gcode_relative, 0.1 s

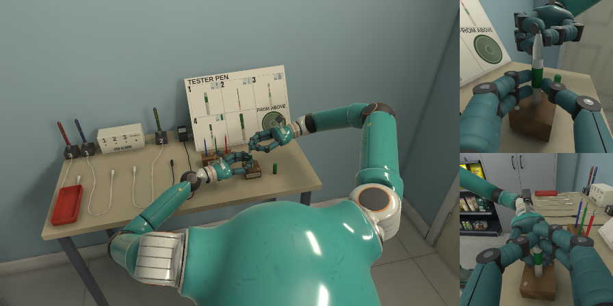R 571 -66 127, -14 97 -17, 99 14 0, 0, tips 0 -4 142, 12 4 145, -12 9 145. L 568 -49 72, 34 -94 -5, -94 -34 0, 7, tips 0 13 145, 12 -12 146, -12 -11 146. Base. Camera -361 136 863, 78 -10 -62, -17 -98 -6

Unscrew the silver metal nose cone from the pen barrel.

T1 G91 G1 X0.0 Y0.0 Z0.0 A0.0 B0.0 C0.0 S24.0
T1 M100 (thumb) 0.0 -3.3 0.9
T1 M100 (index) 0.0 2.2 -0.2
T1 M100 (middle) 0.0 2.1 0.7
T2 G91 G1 X0.0 Y0.0 Z0.0 A0.0 B0.0 C0.0 S0.0
T2 M100 (thumb) 0.0 2.4 1.3
T2 M100 (index) 0.0 -1.9 1.0
T2 M100 (middle) 0.0 -1.9 0.9
